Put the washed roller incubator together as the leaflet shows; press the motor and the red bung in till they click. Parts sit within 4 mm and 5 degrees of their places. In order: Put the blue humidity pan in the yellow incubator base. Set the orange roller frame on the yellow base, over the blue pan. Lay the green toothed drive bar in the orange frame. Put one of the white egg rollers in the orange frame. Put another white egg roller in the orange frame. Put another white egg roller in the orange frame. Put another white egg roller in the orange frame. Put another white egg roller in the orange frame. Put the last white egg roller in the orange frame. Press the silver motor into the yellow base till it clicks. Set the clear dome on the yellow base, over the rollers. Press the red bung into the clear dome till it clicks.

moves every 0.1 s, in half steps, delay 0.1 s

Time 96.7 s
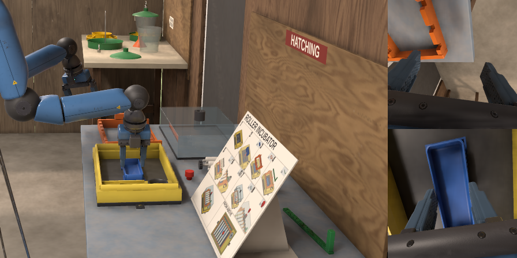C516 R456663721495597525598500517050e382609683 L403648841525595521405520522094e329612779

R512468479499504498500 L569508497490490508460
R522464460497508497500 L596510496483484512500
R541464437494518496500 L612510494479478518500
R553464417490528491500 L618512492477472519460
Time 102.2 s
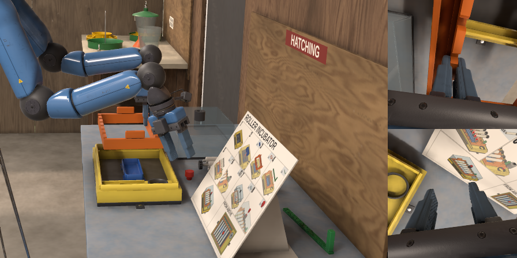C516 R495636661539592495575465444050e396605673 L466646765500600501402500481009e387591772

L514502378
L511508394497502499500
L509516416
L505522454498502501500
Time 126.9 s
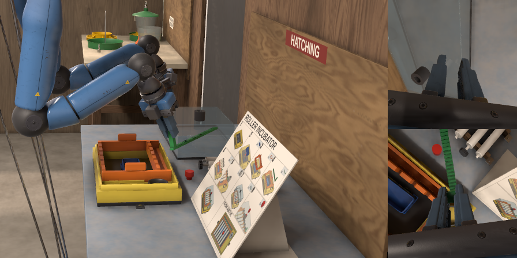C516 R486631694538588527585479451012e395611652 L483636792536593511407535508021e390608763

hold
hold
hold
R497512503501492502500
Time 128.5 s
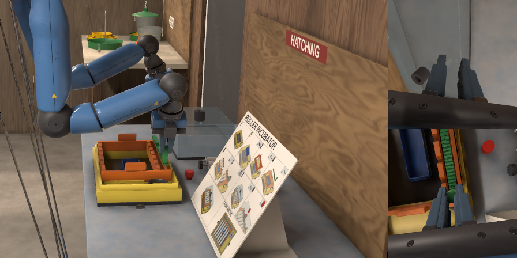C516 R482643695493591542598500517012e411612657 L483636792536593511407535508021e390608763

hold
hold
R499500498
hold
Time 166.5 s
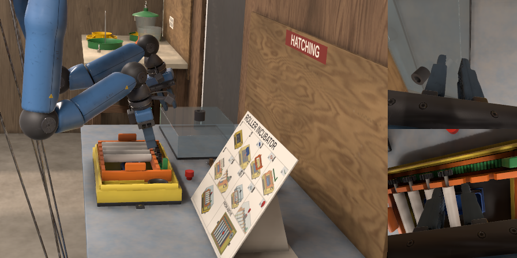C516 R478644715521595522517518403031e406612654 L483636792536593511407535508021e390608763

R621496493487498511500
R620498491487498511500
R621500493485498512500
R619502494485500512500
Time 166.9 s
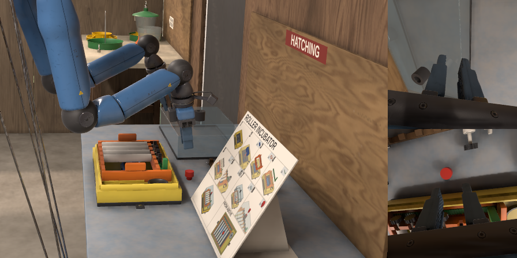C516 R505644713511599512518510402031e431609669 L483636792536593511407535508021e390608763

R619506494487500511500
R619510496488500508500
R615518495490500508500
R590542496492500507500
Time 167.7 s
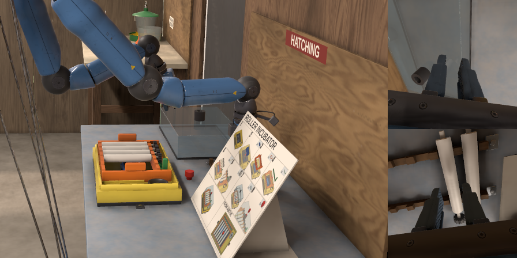C516 R539658711499600500517500401031e466590680 L483636792536593511407535508021e390608763

hold
hold
R498500501
hold
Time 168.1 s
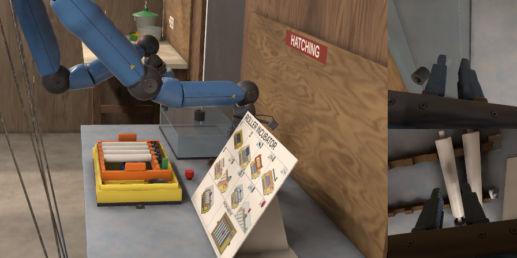C516 R539660712500600500517500401031e466590681 L483636792536593511407535508021e390608763

R498502501
R500508500
R500518500
R500530500
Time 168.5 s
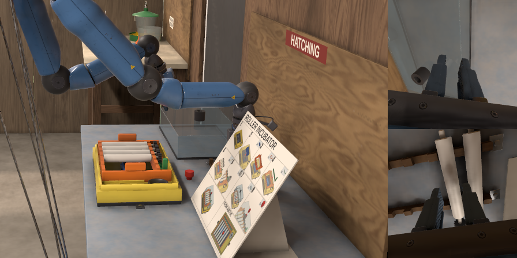C516 R539661712500600500517500401031e466590681 L483636792536593511407535508021e390608763

R500540500
R500536500
R500522500500500500484
R500508500
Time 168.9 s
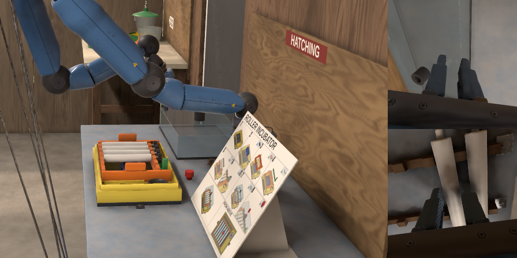C516 R539669712500600500517500401031e468588682 L483636792536593511407535508021e390608763

R500502500
hold
hold
hold
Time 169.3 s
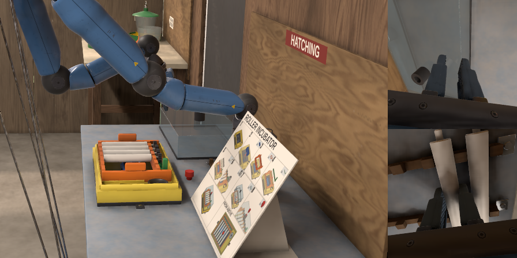C516 R539670712500600500517500401022e469587682 L483636792536593511407535508021e390608763

R500498500
R500490500
R498478501500500500504
R498458501
R497438499498506501500
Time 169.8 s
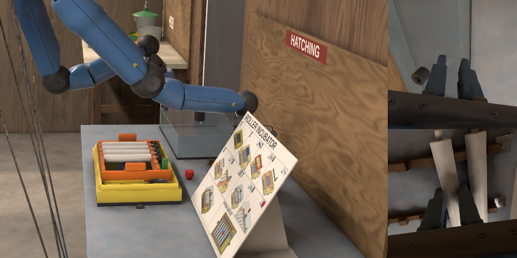C516 R539666712500600500517500401022e468588681 L483636792536593511407535508021e390608763

R484416497498530501500
R470400498497554499500
R448408497499572496500
R430424495502582493500
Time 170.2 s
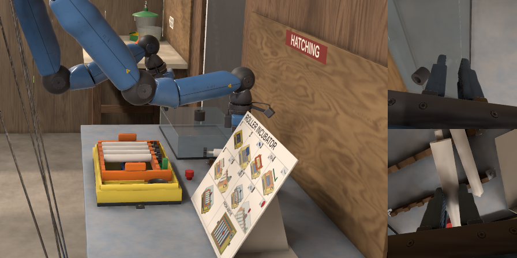C516 R535647712502600499489499401022e462593680 L483636792536593511407535508021e390608763

R420446495507586489500
R416462496512588487500
R414474497518588491500
R414484497522586496500
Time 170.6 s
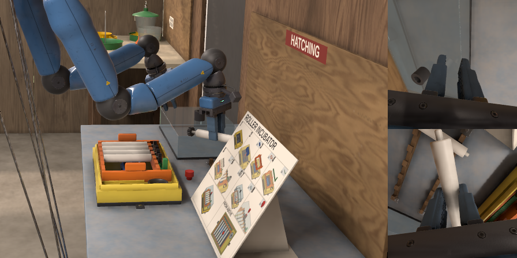C516 R517636710511599503431510428022e446603675 L483636792536593511407535508021e390608763

R416492496522586503500
R415496498524586508500
R415498498526586514500
R413500499526584518500
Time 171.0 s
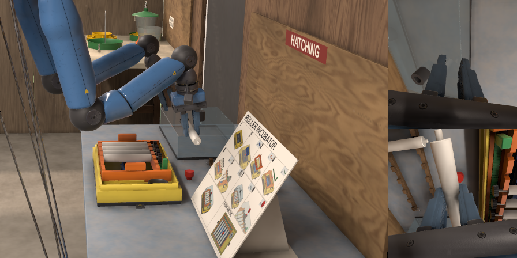C516 R498634710513598513402515487022e429610668 L483636792536593511407535508021e390608763

R410502498524584521500
R410504498523584524500
R406506497522582526500
R403510496519582529500
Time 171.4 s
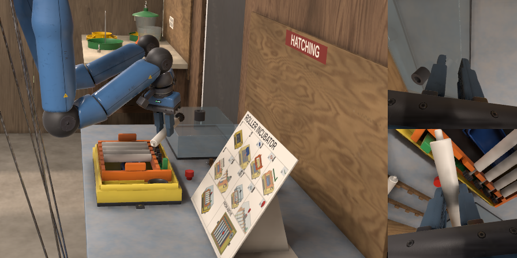C516 R478634709509597524414496550022e414612659 L483636792536593511407535508021e390608763

R399518496513582531500
R399530496508580533500
R428552494499568534500
R464570494492554531500
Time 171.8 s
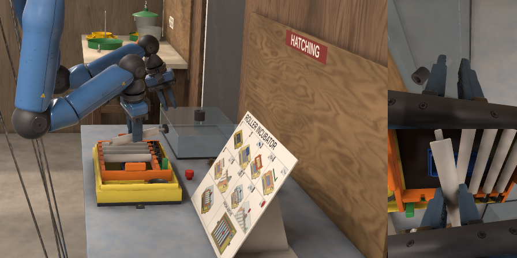C516 R456642708501596527466475591022e395610645 L483636792536593511407535508021e390608763

R489562498492532520500
R498540501496514508500
R500518500
hold
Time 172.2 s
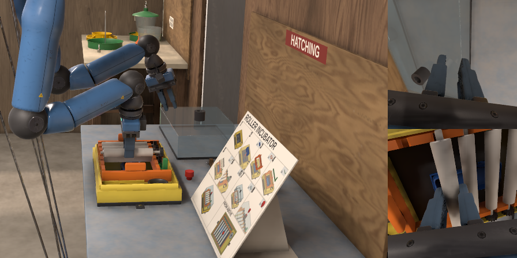C516 R454652708496597524483476596022e395610645 L483636792536593511407535508021e390608763

hold
R500500500
hold
R503504501
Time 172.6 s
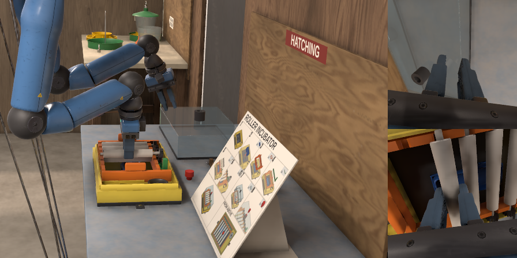C516 R454652708496597524483476596022e395610644 L483636792536593511407535508021e390608763

R504510501
R502516499
R500520500
R500522500
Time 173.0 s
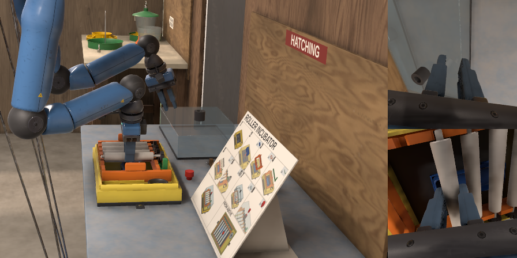C516 R454655708496597524483476596022e395610644 L483636792536593511407535508021e390608763

R500520500
R500516500
R500510500
hold
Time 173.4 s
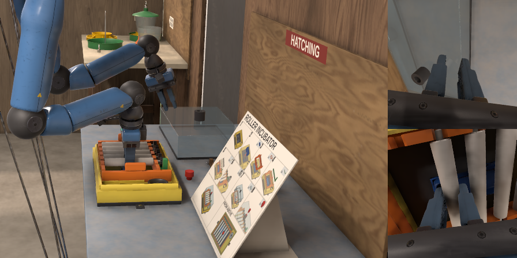C516 R455659708496597524483476596022e395610644 L483636792536593511407535508021e390608763

hold
R500500500500500500510
R500500500500500500506
hold
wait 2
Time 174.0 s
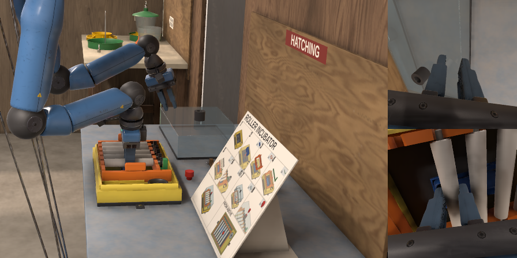C516 R455659708496597524483476596029e395610644 L483636792536593511407535508021e390608763

R499490496
R500476494
R506454492
R514434493499502498500
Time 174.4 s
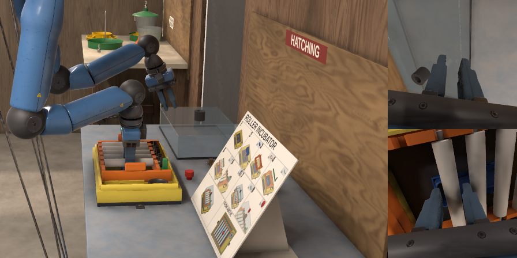C516 R455655707496597524483476596028e394610645 L483636792536593511407535508021e390608763

R546428492496502495500
R582432492495502493500
R608450494494502489500
R623470493493502487500
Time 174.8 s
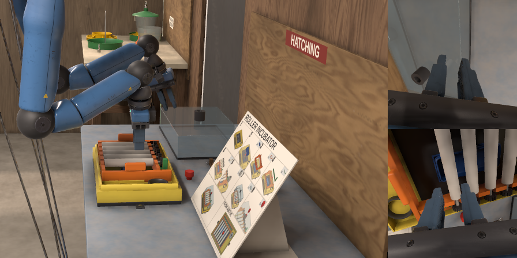C516 R464642705500597523483478596028e402611651 L483636792536593511407535508021e390608763

R627484493492502488503
R626492491491502486500
R626498491491502482500
R627502493491502482500
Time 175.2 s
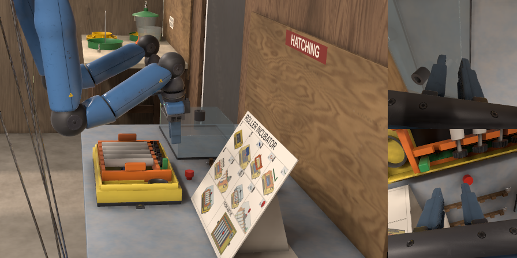C516 R496637703511598516483486598031e425611664 L483636792536593511407535508021e390608763

R628506495492502484500
R627512493492500484500
R623526493490500484500
R612544494493500486500
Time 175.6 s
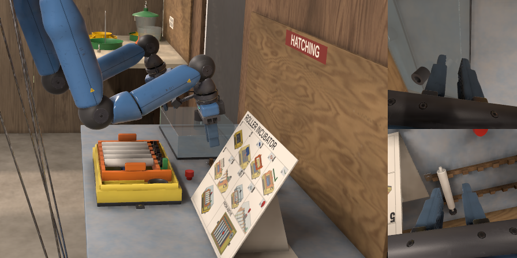C516 R520639702521597511483493598031e438608668 L483636792536593511407535508021e390608763

R576570499493500487500
R538592499494500489500
R513582500497500492500
R504556501
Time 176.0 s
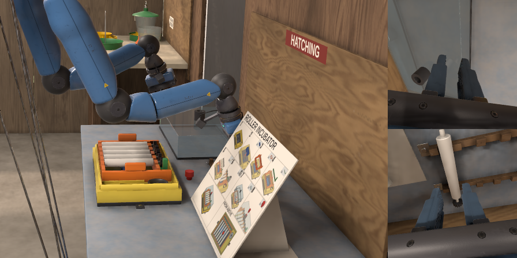C516 R538655701529596505483500598031e446604670 L483636792536593511407535508021e390608763

R501528502
hold
hold
hold
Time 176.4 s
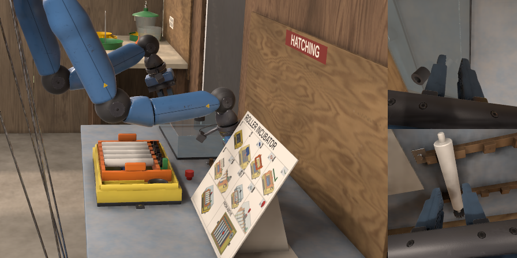C516 R539660701530595505483500598031e446604670 L483636792536593511407535508021e390608763

R501510502
R505520502
R509530501
R511538502
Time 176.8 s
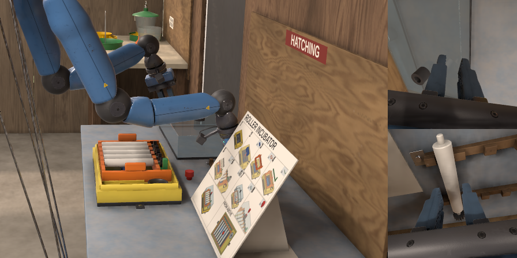C516 R539663702530595505483500598031e447604671 L483636792536593511407535508021e390608763

R510532503
R506520500499500498484
R502508499
hold
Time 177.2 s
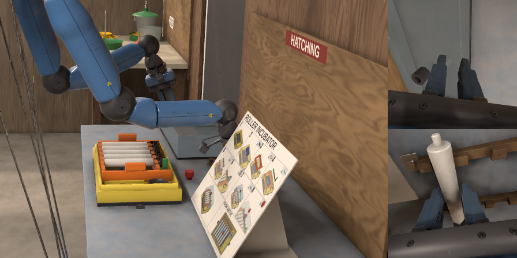C516 R541669702530595505483500598031e449603671 L483636792536593511407535508021e390608763

hold
R500500500
hold
R500498500
R500492500
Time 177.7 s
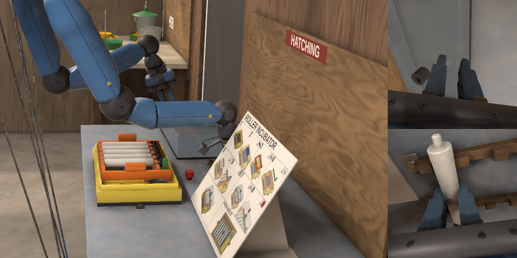C516 R541670702531595505483500599022e449603671 L483636792536593511407535508021e390608763

R500480500500500500504
R500464500
R496446501
R483426506503500501500
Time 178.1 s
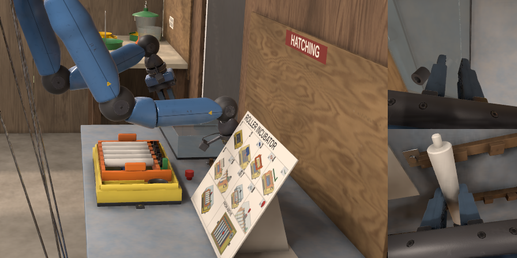C516 R541664702531595505483500598022e448603671 L483636792536593511407535508021e390608763

R464416511505500502500
R435428519507500502500
R408450526507500502500
R392472530507500502500
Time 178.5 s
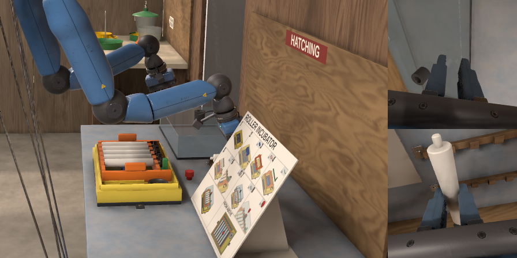C516 R531648705530595509483496598022e438607669 L483636792536593511407535508021e390608763

R385490530509500501500
R383500522511500502500
R381502512511500502500
R381500500510500503500
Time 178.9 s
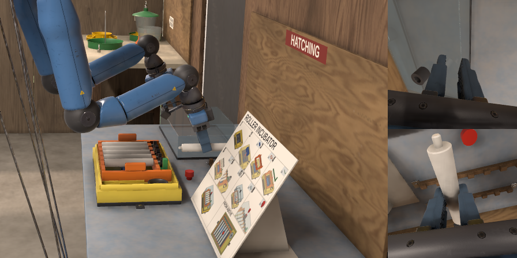C516 R506645710530594516483489598022e419612662 L483636792536593511407535508021e390608763

R382500489510500503500
R384502478510500503500
R386502466510500503500
R390502458510500503500
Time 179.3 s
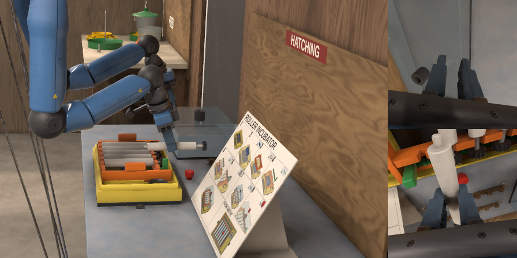C516 R480645707528593522483482597022e397611648 L483636792536593511407535508021e390608763

R395506456509500501500
R413514465507500502500
R436522474
R465526485
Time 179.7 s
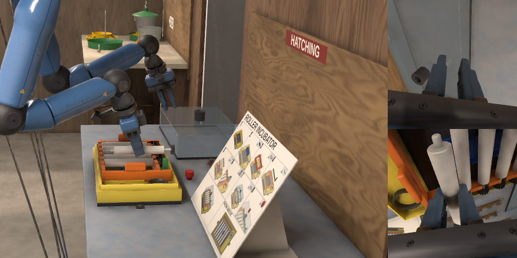C516 R461647699527592527483477596022e382605635 L483636792536593511407535508021e390608763

R490526495
R500518500
hold
hold
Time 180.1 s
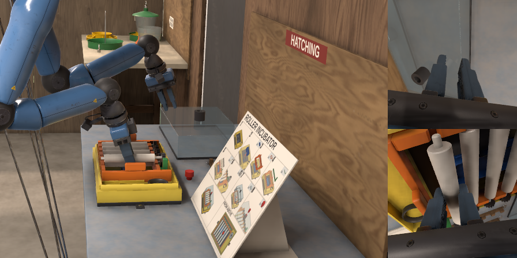C516 R456652697527592528484476596022e378602631 L483636792536593511407535508021e390608763

R500498500502500499500
hold
hold
R501504502
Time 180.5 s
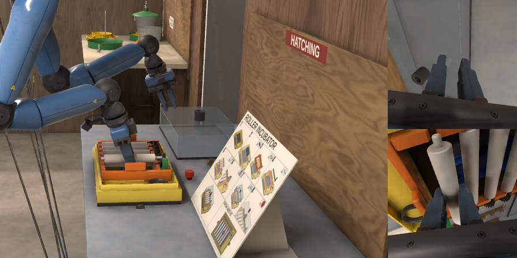C516 R456652697527592528484476596022e378602631 L483636792536593511407535508021e390608763

R501510502
R500516500
R500520500
R500522500
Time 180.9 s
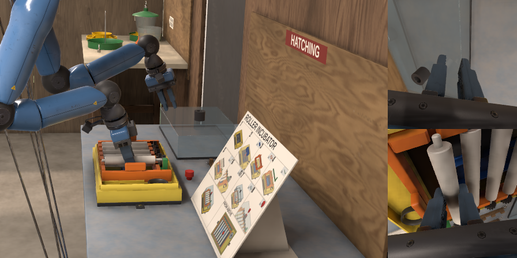C516 R457654697527592528484476596022e378602631 L483636792536593511407535508021e390608763

R500522500
R500516500
R500508500
R500502500
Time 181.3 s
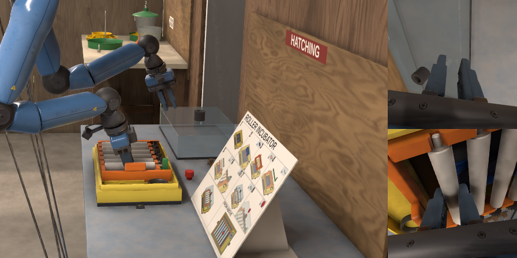C516 R457658697527592528484476596022e378602631 L483636792536593511407535508021e390608763

hold
hold
R500500500500500500510
R500500500500500500506
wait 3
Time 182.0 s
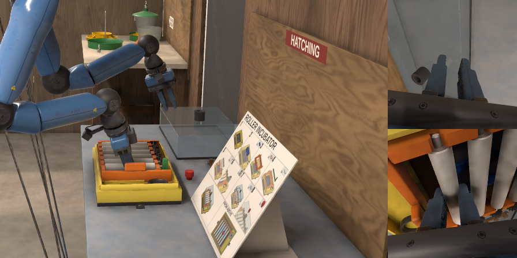C516 R457659697527592528484476596032e378602631 L483636792536593511407535508021e390608763

hold
R499494498 L494500506500500500540
R496484495 L485500518503500501540
R496470495 L465502540508498510540
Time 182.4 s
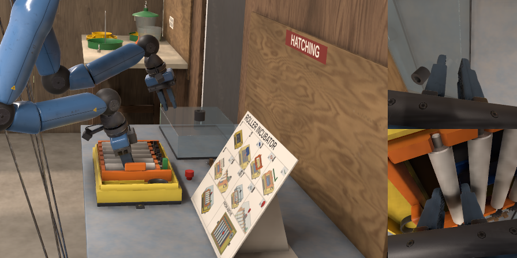C516 R457658697527592528484476596028e378602631 L483636793536593511407535508021e390608763

R501452496 L443506567518494521539
R522436507499500498500 L429506587526494531500
R551426524498500494500 L421506594528496537500
R570420537497502492500 L421506596525496534500
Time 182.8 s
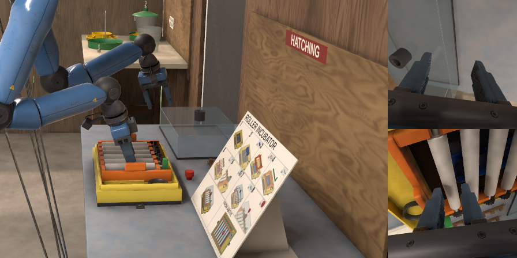C516 R458648697528592528483476596028e378602633 L471637806522595524402520509066e389609764

R578420540499502492500 L426506590519498523500
R578422540499502492500 L439504573511500513500
R572424536499502492500 L458502549505500507500
R558436531 L475500526
